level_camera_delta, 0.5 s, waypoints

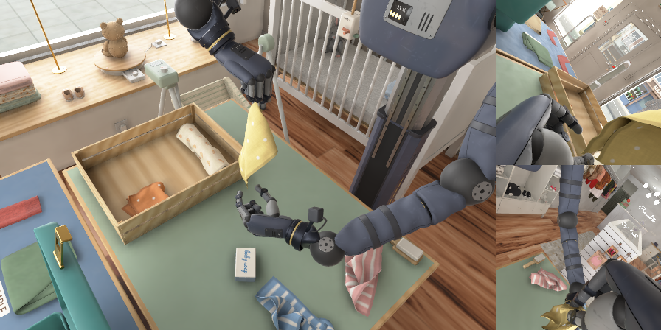R 41 433 590, 18 98 -11, 85 -21 -49, 0, tips 13 38 125, 17 51 125, 6 45 63, -10 43 56, -22 42 51. L 26 646 524, -33 3 95, 94 -12 33, 17, tips 15 -24 125, 15 -69 126, 6 -43 74, -10 -40 66, -21 -39 60. Base. Camera 1604, 2 72 69, 100 -3 0

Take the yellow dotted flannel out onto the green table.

R500500500t504520493i504482492m500500501r500500500l501499501 L492500521500500500499t500500500i500500500m500500500r500500500l500500500 B500500500
